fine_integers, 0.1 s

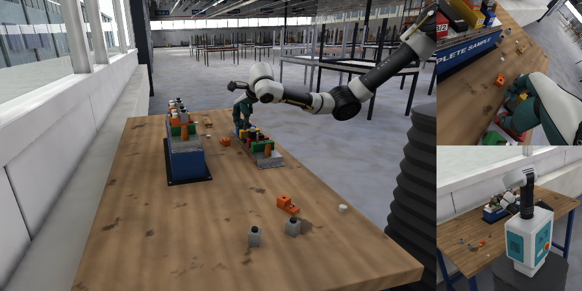R 457 -549 1009, 1 -2 -100, 3 -100 2, 33, tips 15 23 124, 23 71 126, 6 71 125, -10 40 66, -22 40 58. Base. Camera 911 346 1327, -34 -86 -37, -92 38 -4
45698,-54911,100851,31216,435,151,3326,1470,2264,12432,2342,7072,12560,623,7107,12511,-958,3992,6580,-2167,3958,5801,0,0,0

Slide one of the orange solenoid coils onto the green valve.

48145,-49888,99664,31135,1114,214,3309,1479,2241,12434,2346,7077,12558,621,7070,12583,-964,4036,6592,-2166,3959,5929,13,-17,0
